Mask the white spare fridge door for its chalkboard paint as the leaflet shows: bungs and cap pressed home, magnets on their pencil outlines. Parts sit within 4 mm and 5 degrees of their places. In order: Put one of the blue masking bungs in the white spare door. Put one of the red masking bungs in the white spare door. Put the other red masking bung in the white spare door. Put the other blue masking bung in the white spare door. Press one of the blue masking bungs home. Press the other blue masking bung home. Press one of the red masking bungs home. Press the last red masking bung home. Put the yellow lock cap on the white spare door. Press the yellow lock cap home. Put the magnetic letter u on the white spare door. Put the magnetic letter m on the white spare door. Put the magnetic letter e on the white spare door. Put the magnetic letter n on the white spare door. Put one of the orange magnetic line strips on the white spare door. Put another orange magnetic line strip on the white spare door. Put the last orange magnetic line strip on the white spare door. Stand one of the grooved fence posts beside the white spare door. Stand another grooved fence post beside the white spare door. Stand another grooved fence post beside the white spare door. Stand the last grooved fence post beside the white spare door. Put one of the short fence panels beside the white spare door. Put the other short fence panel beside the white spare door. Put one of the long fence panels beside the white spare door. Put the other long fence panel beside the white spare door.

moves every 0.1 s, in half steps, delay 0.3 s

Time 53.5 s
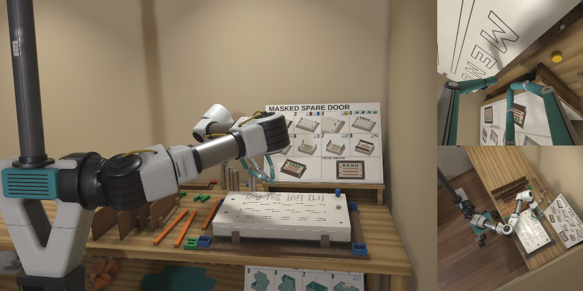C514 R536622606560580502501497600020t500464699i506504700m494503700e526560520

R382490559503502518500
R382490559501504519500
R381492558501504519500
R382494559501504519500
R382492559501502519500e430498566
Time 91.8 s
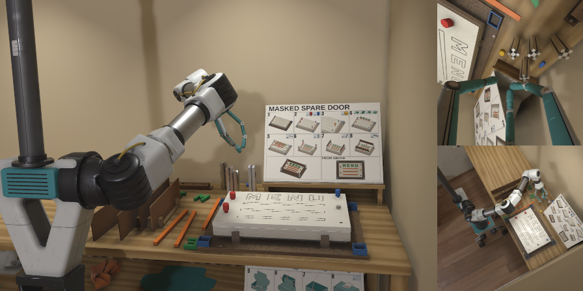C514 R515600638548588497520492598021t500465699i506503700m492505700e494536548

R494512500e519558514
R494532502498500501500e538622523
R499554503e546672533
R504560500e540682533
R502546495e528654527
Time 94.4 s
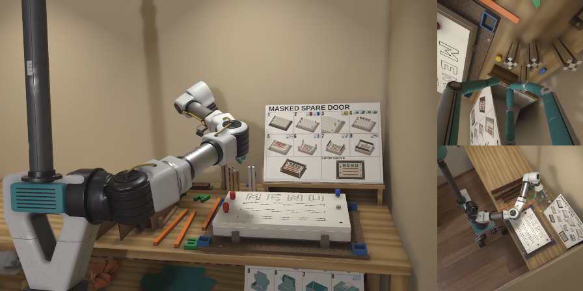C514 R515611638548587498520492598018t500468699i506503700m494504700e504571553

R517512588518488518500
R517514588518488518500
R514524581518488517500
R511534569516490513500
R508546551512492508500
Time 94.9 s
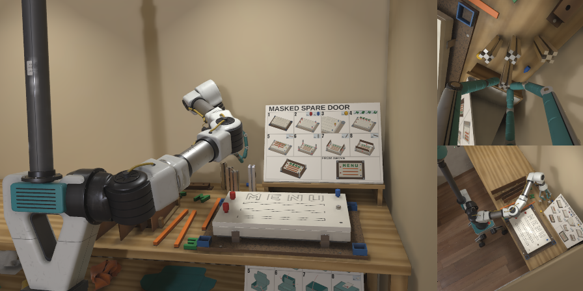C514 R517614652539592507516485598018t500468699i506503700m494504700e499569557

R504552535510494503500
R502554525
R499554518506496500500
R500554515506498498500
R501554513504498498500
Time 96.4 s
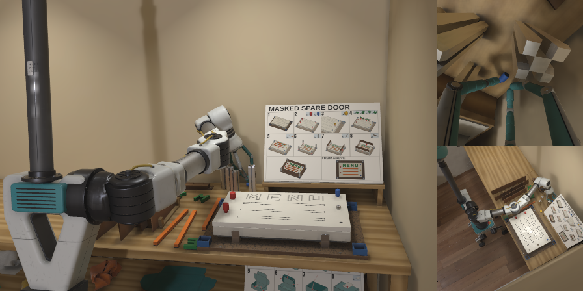C514 R522641670535592516504481598018t500468699i506503700m494504700e489583565

R497524499
R498532496
R498528494
R497516493
hold
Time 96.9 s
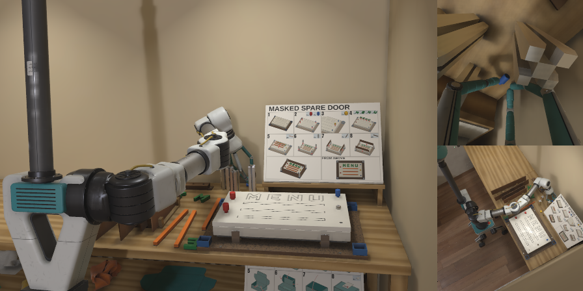C514 R522643670536592516504481598018t500468699i506503700m494504700e489585565

hold
hold
Rt500504501i496498500m504498500
hold
Rt500505500
Rt500506500
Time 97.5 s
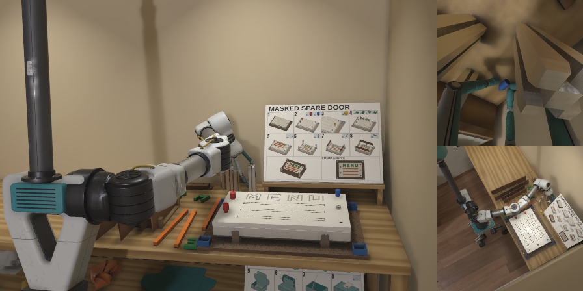C514 R522647669536592516504481598017t500469699i506503700m494504700e490587565

Rt500506500
Rt500501500i495498498m505498498
Rt500504498i489494495m510494495
Rt500508497i484491493m515492493
Rt500510497i483491492m517491492
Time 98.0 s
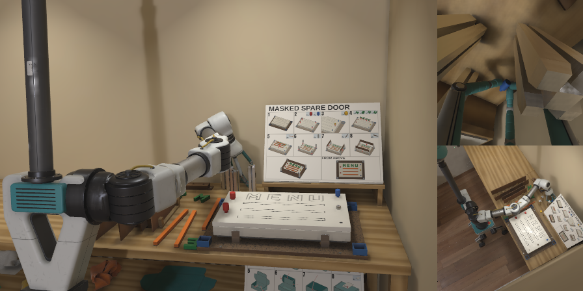C514 R522647669536592516504482598011t500476700i505502701m495503701e490587565

Rt500506498i487494495m512495495
R498492496
R498486496m512495495
R498480496
R496476495
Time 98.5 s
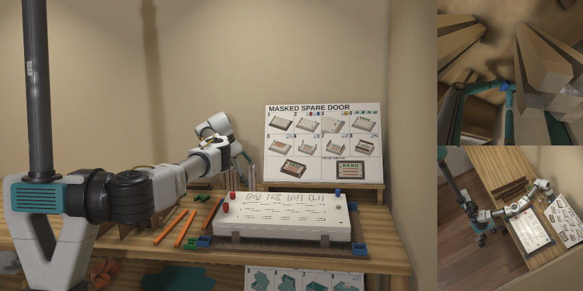C514 R522647669535592516504481598009t500476699i504501700m496501700e490587565

hold
hold
hold
hold
R496480500503500501500
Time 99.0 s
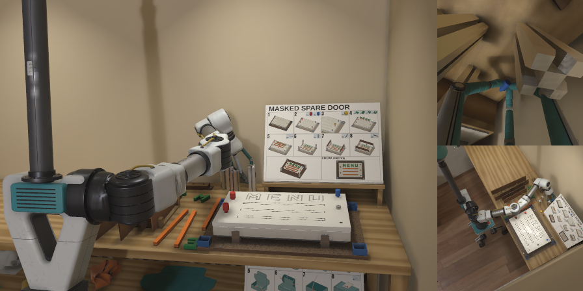C514 R522644669535592516504481598009t500476699i504501700m496501700e490585565

R493466503506502504500
R487454510512502508500
R483452511515504511500
R486448503511504511500e504476494
R488440492506504508500
R490432480500504504500
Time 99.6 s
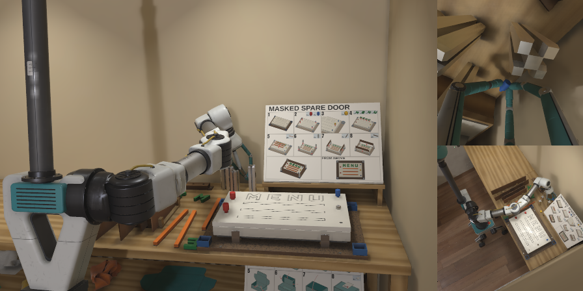C514 R521639671533592520506477597009t500476699i504501700m496501700e491584565

R494428474496504502500
R495426467494504500500
R495428461493506499500
R493436447491508495500
R493448431491510493500e532478474
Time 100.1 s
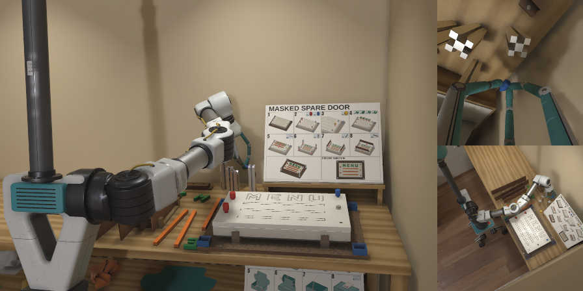C514 R519624668529593521510476596009t500476699i504501700m496501700e493576562

R493460419489510489500
R494470412490512487500
R491480421491510489500
R495486440492508490500t500507499i486493494m514494495
R496490463t500506499i487494495m512495495
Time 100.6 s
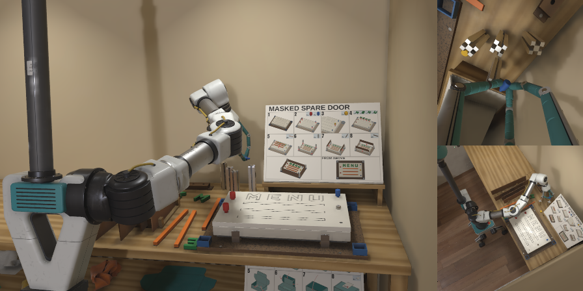C514 R519614655535593513515480597009t500476699i504501700m496501700e499571558

hold
hold
hold
hold
R497492499
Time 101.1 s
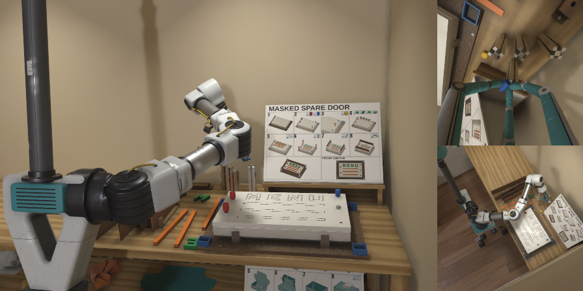C514 R519612645540591508518483597009t500476699i504501700m496500700e506571552

R497476497502500499500e490510506
R496456495e480508508
R496438495e469500513
R496436495e463490515
R497446497e466486512
R497460499e471482508
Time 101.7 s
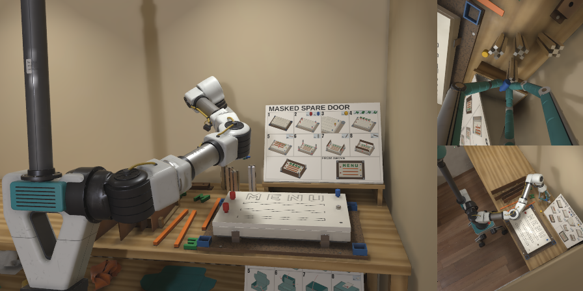C514 R519609645540591509518483597009t500476699i504501700m496500700e505572553

R498458496m512495495e472476505
R497458497e470472506
R496454500e468470507
R497460499e468472507
R498458501e464472508
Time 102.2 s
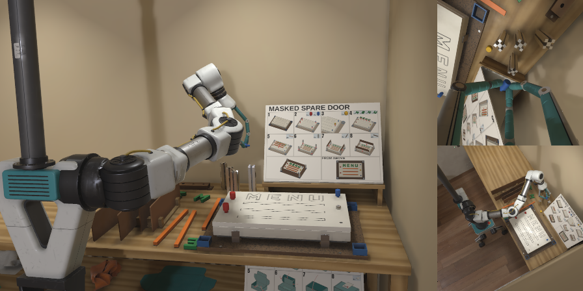C514 R519597645540591508518483597009t500477699i504501700m496500700e498568555

R497460499e463474509
R496472500e461482511
R497488499e469500513
Re482504509
hold
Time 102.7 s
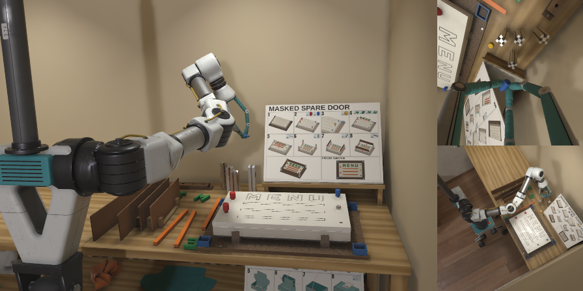C514 R519588645540591509518483597009t500477699i504501700m496500700e491562556

hold
hold
hold
R498484494500498500500
R501474487498496501500
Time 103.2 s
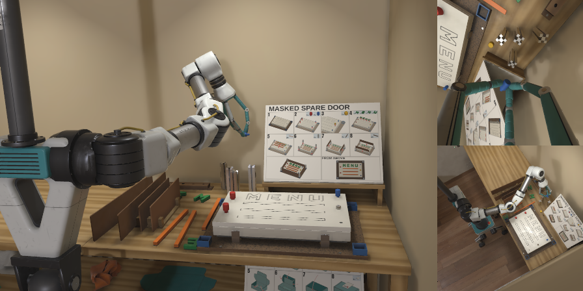C514 R519587646540591508518483597009t500477699i504501700m496500700e488562557

R509478470496486502500e538488478
R519496451493478505500e573496451
R532516424490464506500e606510422
R542528403488452507500e625516393
R548534385486444508500t500508498i486493493m514494494e632506368
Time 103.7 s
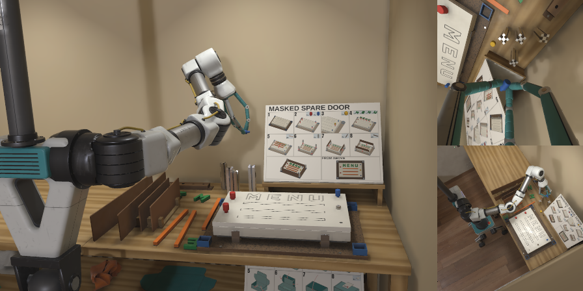C514 R519584644540591509515484598009t500477699i504501700m496500700e490561556

R551538377486440508500t500509498i484492493m515493494e627486351
R551538375487438510500t500510497i483492492m516493493e610486342
R550540374489436509500e591498344
R551540376490436508500
R551540376492436506500t500509498
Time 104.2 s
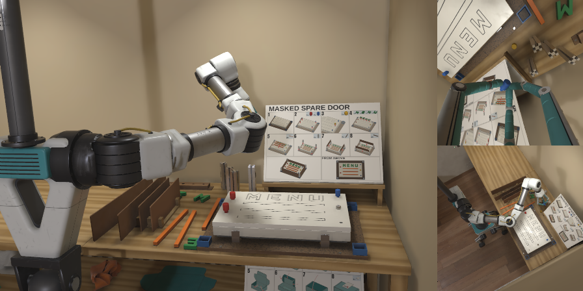C514 R528591624532594514481492598008t500477699i504501700m496500700e517562532

R551538377493436505500
R551538377495436504500
R551538377497436503500
R551538377497436503500
R551538377499436503500
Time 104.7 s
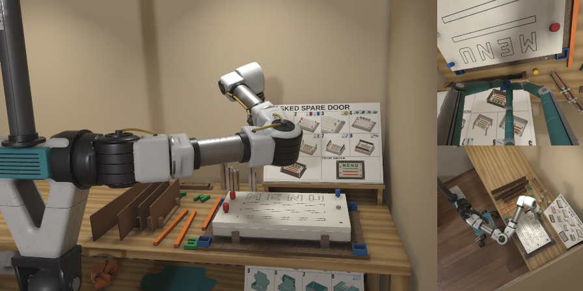C514 R539600598520596520438497578008t500477699i504501700m496500700e533563497

R553538377500436500500
R553540377504436498500
R553540377506436498500
R553540377507436497500
R552538379507436497500
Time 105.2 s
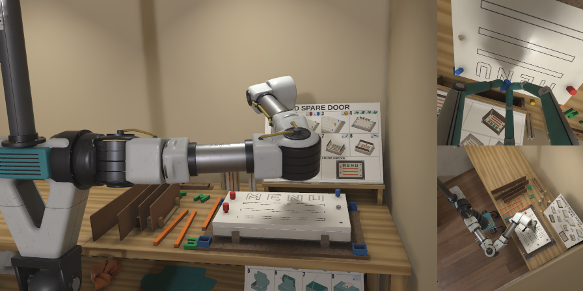C514 R552611569506597525407496536008t500477699i504501700m496500700e535558458

R550536384509440496500
R546534395509446496500e473490433
R535534416507456497500e478496453
R525532440506468498500t500506499i487494495m512495495
R512534465504482498500
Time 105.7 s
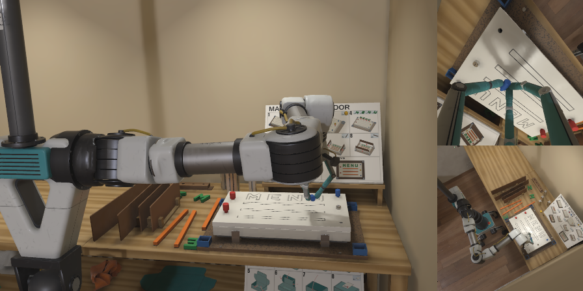C514 R562619546495595531400497494008t500477699i504501700m496500700e529552438

R504532483501492497500
R500520494
hold
hold
R496498500500500500500
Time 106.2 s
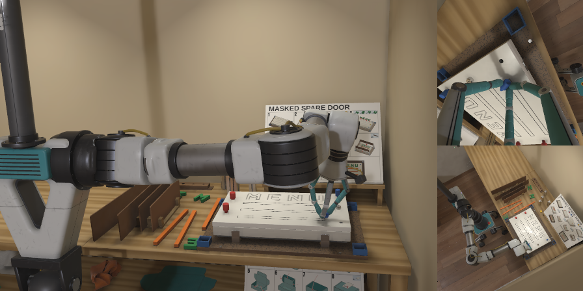C514 R567627533490594533404500472008t500477699i504501700m496500700e525551430

hold
Rt500495500i502502499m498503499
hold
Rt500495500i501502499m499503500
Rt500494500
Rt500494501
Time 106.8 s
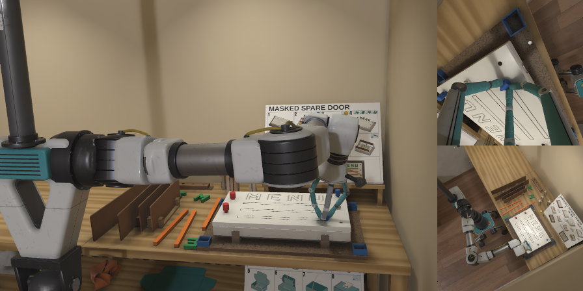C514 R567628533490594533404500471012t500475699i505502700m495501699e525551430

Rt500493501
Rt500494500
Rt500495500
Rt500496500
hold
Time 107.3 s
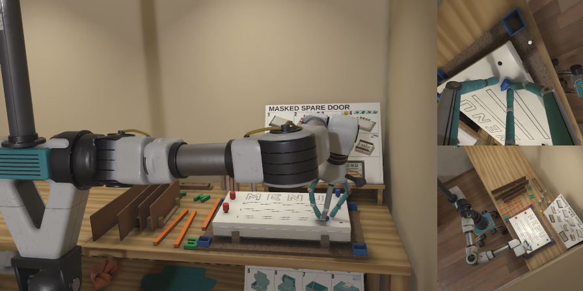C514 R567628533490594533404500471019t500466700i506503700m494504700e525551431

hold
hold
R498498494510498503500t500505500i496498500m504498500
R499500492520496507500
R499502487531496511500t500505500
R499504487537496511500t500506500
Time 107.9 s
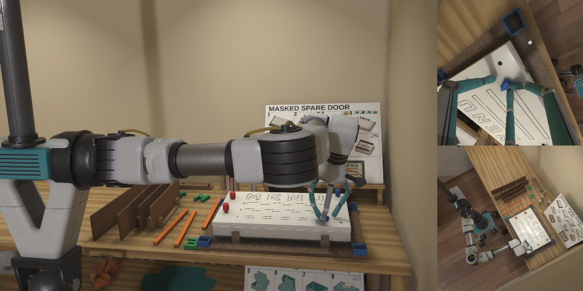C514 R567628533490594533404500471023t500460700i506503700m494503700e525551431

R500504489534496510500t500506500m503499499
R501504491527498508500t500506500
R500502496518498506500t500506500
Rt500506500
Rt500506500
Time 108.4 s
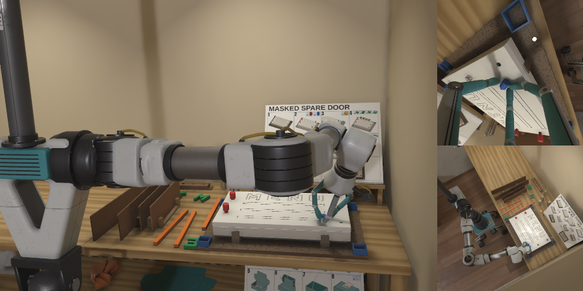C514 R567629532482583553405500468015t500470700i505502700m495502701e522552424

Rt500506500
Rt500504499i493497498m508497497
Rt500508497i488494495m513493494
hold
R496494500499500498500t500508497i487493494m514493494
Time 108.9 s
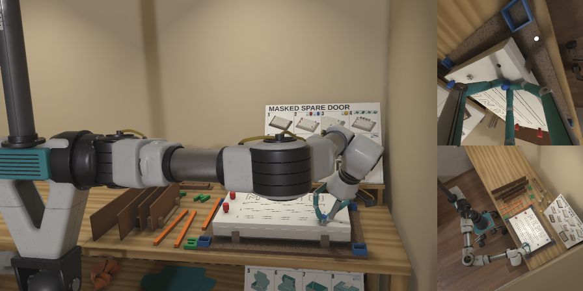C514 R567629532480580557405500468010t500477700i504502700m494502701e521554422

R497480499497498493500t500508498
R497464499494494485500
R499464498487488469500
R499474498478482453500
R501484497469474439500e499476503
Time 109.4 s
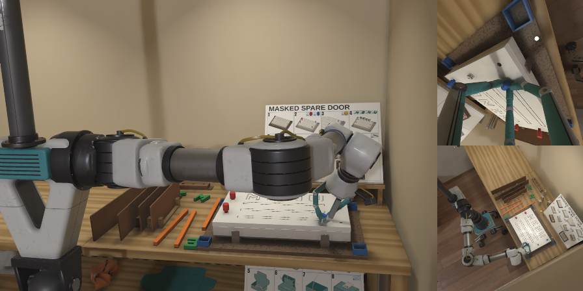C514 R567628532482581556406502467008t500478699i504502700m495502700e521553422

R502488499465470435500e505478511
R502488499460468434500e510482520
R503490501458468435500
R504490500454468437500
R504492500451468438500
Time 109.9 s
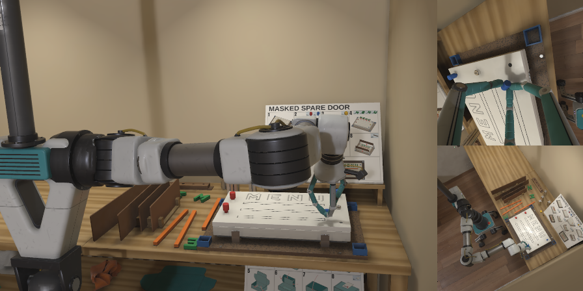C514 R570624531507592538419527449008t500478699i504502700m495501700e520548422

R504492498448470441500
R504494500444470443500
R504496500441472446500
R504498500440472449500
R504500498440476453500
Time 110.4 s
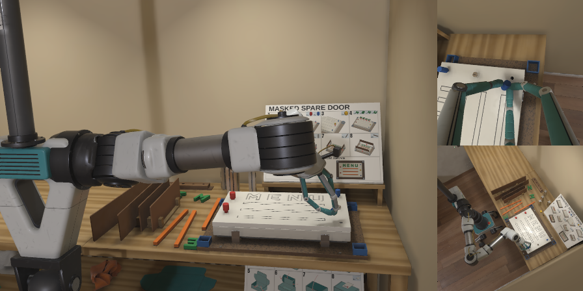C514 R574623528548587507453533418008t500478699i504502700m495501700e526546433

R505500496444480458500i487493494m514493494
R503510497457486468500i487493495
R501520497470492480500
hold
R499508498494500496500
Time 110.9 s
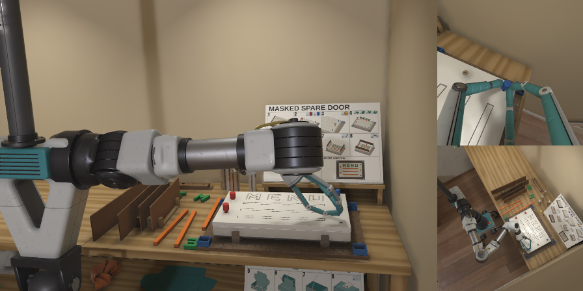C514 R577622527575565485476505403008t500478699i504502700m495501700e533554449

hold
hold
hold
R497504497
R497510497
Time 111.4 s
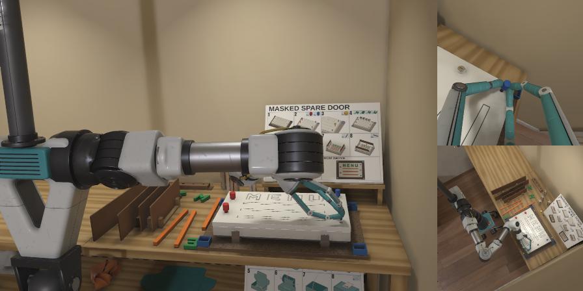C514 R578624527578560482477500403008t500478699i504502700m495501700e534557452

R497514497501498502500
R497514499
R497508499
hold
R497502499t500509498i486492494m514493494
Rt500510497i484492492m516492493
